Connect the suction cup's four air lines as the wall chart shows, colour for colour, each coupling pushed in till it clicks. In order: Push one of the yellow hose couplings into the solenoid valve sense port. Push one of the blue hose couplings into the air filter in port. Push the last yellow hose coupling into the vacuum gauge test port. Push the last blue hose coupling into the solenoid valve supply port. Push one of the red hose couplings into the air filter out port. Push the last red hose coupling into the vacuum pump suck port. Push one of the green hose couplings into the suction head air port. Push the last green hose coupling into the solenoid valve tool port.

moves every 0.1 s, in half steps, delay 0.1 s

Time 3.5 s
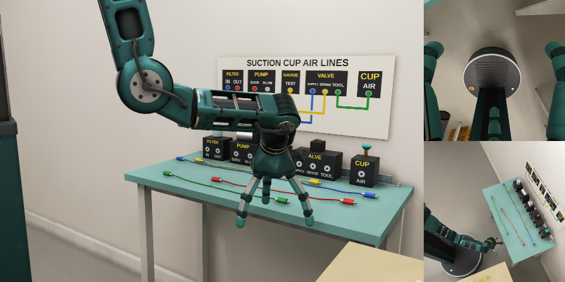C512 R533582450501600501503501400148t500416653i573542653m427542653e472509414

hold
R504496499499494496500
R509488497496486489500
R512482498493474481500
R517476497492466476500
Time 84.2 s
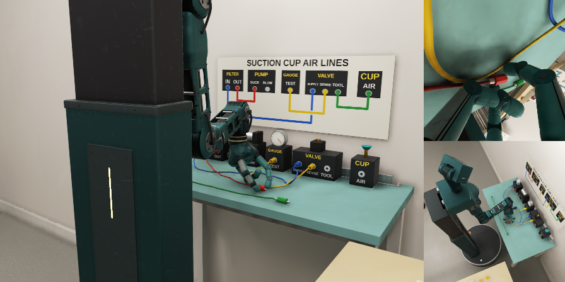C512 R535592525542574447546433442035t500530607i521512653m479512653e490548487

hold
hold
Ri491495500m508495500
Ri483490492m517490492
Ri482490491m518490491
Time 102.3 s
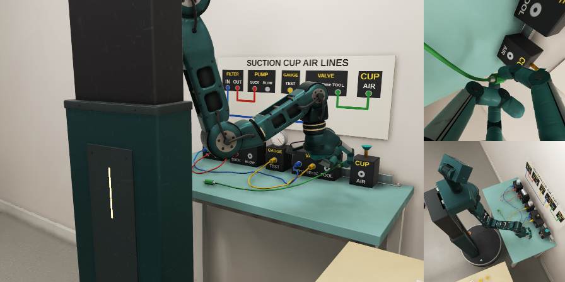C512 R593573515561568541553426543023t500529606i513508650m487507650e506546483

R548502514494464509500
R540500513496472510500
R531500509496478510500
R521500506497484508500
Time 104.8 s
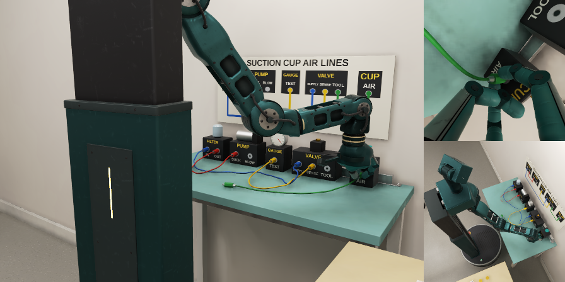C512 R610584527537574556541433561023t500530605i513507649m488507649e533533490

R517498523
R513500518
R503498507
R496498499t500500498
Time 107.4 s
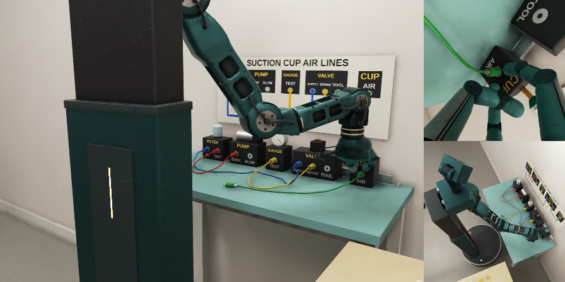C512 R604577525533573560535432565035t500530607i521512652m480512652e528537487

R417482499502450490500
R415490502500448488500
R416492503498448486500
R418494503498448486500
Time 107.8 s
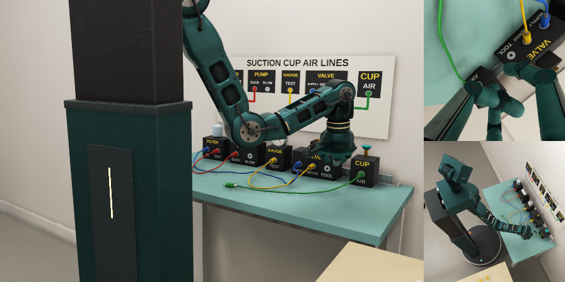C512 R586573525515571568504431572035t500530606i521512652m479512652e516543485

R416496503498448486500
R416496503496448485500
R416498505494448487500
R416500505494448487500
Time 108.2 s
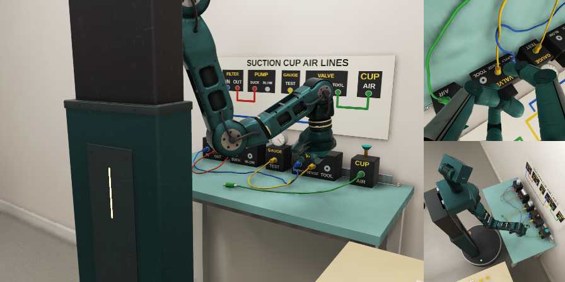C512 R568572526497573569469434568035t500530606i521512652m479512652e505546483

R416502505496448489500
R414504504495448493500
R412508506493448495500
R412512506492448497500
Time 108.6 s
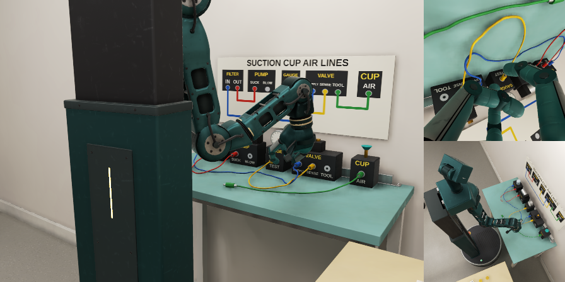C512 R549572526477577560441440554035t500530606i521512652m479512652e495548481

R414514504492448499500
R422516505492452501500
R430516505494456501500
R440514504495464503500
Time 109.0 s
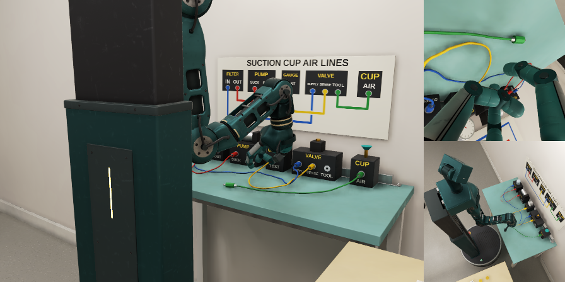C512 R531576527459580543424444532035t500530606i521512652m479512652e488549479

R453512502495470503500
R463510502496478501500
R473508502498484502500
R486504502
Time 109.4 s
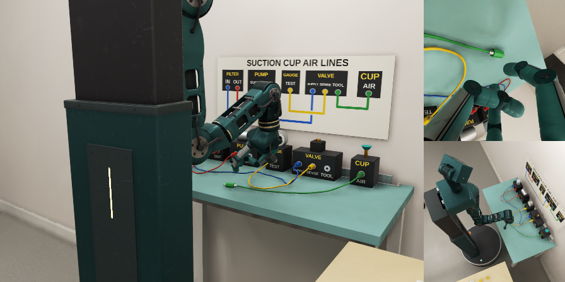C512 R522578527451581532420444519035t500530606i521512652m479512652e486549478

R494502501500496500500
R500500500
hold
R500500500500502502500
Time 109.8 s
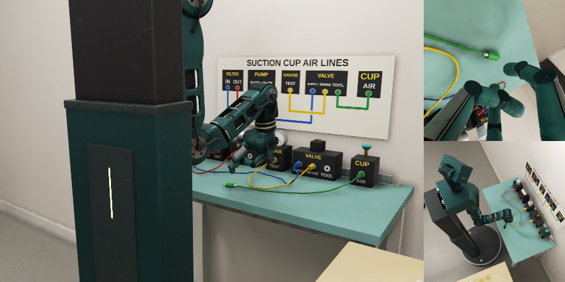C512 R520578527449581529419444516035t500530606i521512652m479512652e486549478

R496510501497502506500
R491522503494500511500
R491532505490500514500
R491538507489502516500
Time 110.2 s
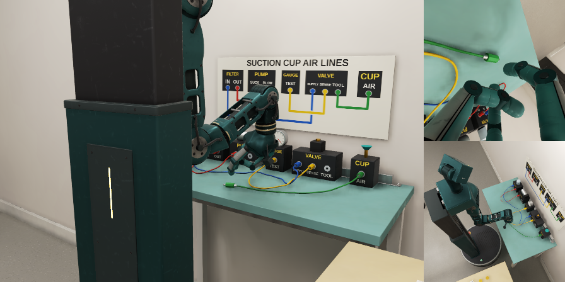C512 R518582527445579527422440518035t500530607i521512652m479512652e487549479

R493540505489502516500
R495538503490500513500
R498532502495500507500
R498524500
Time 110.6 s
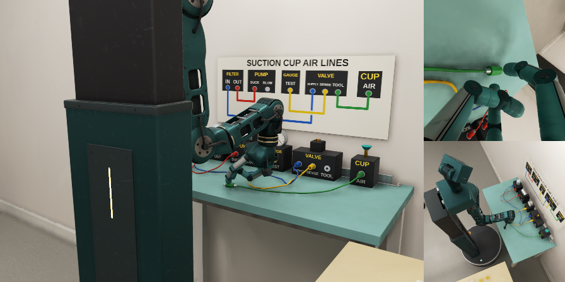C512 R517590528437574522429433523035t500530606i521512652m479512652e489549481

R498514498
R500504498
hold
hold
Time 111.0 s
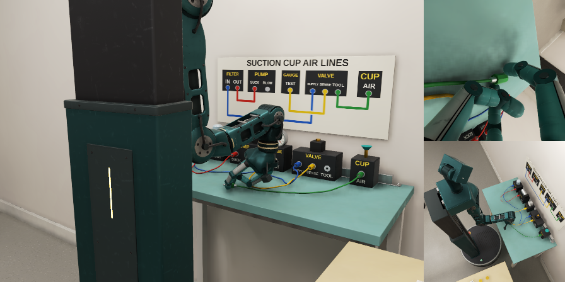C512 R517592528436574522430433524035t500530607i521512652m479512652e489549481

Ri491495500m509495500
Ri484491493m517490492
Ri483490491m517490491
Ri483490489m517490489
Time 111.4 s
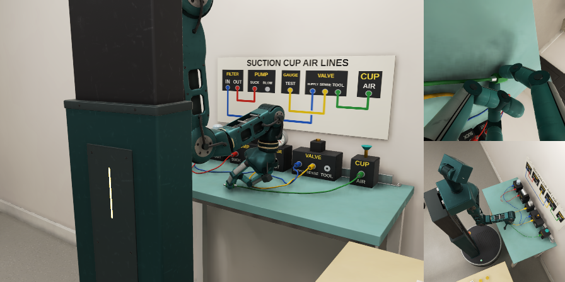C512 R517592528437574522430433524024t500530606i513508650m487508651e489549481

Ri483490489m517490489
hold
hold
hold
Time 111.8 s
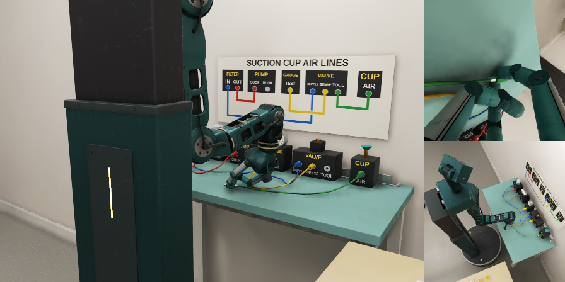C512 R517592528437574522430433524023t500530607i513507650m487508650e489549481

Rt500500498
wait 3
R500482500503500494500
R502462500508502491500
R510448500510510486500
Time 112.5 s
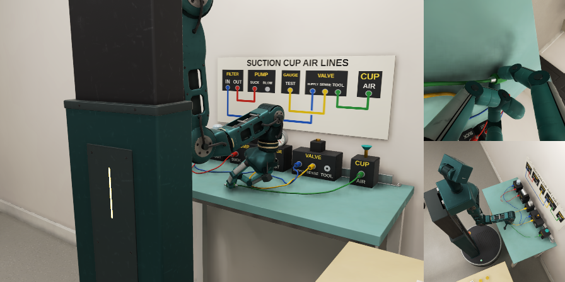C512 R517590528439575523428434523023t500530605i513507650m487508650e488549480

R520442499513520482500
R536448500513532484500
R550460502512540490500
R556474505511546496500
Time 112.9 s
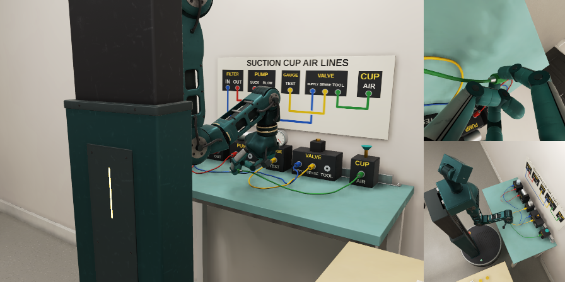C512 R523579528453579540425441531023t500529605i513507650m487508650e486549478

R558482505511548498500
R560488504508550501500
R560488504508550503500
R560490504508550503500
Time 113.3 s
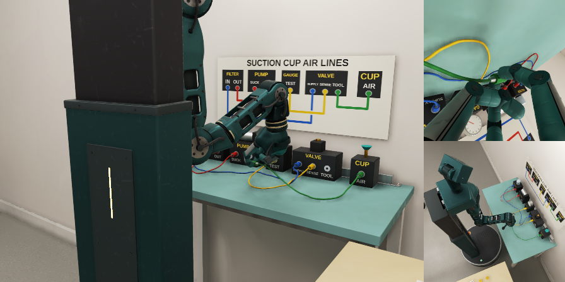C512 R536575530472576559440438551023t500530605i513507650m487508650e489549479

R560492506508550503500
R560494506507550505500
R558494505507550507500
R558494505505548507500
